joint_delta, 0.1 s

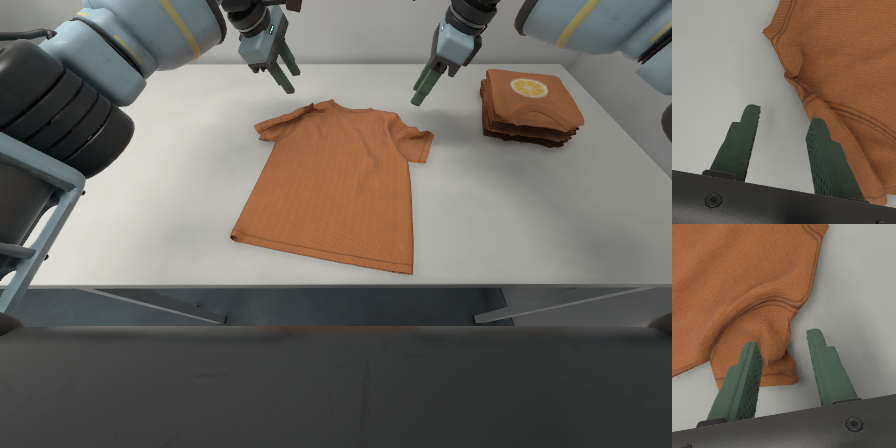R joints 132 26 -89 60 -78 83 -41, 686 -172 900, 12 24 -96, 96 -26 5, 36. L joints 124 10 -72 37 -93 78 -82, 755 101 890, 26 -34 -90, -91 24 -35, 38. Torso joints 286. Base. Head 0 60. Camera 217 0 1170, 50 0 -87, 0 -100 0

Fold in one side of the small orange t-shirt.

R518537503544533534517504 L509564503573513551519500 T499 B500500500
